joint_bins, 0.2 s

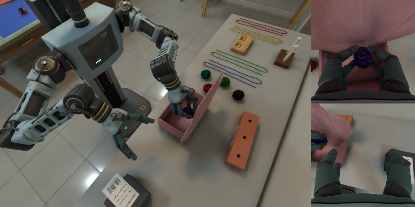R joints 69 65 -47 121 64 -77 128, 550 -237 192, 73 15 -67, 21 -98 0, 112, tips 19 -66 131, 19 66 131, -19 66 131, -19 -66 131. L joints 75 4 -59 77 -144 91 -41, 624 -29 122, 61 -8 -79, -14 -99 0, 18, tips 19 17 131, 19 -18 131, -19 -19 131, -19 19 131. Torso joints 552. Base. Camera 719 -317 688, -35 37 -86, 80 59 -7

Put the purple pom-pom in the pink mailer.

128 128 128 128 128 128 128 255 128 128 128 128 128 128 128 128 128 128 128 128 128 127 128 128 128 128 128 40 128 128 128 128 128 128 128 128 128 128 128 128 128 128 128 128
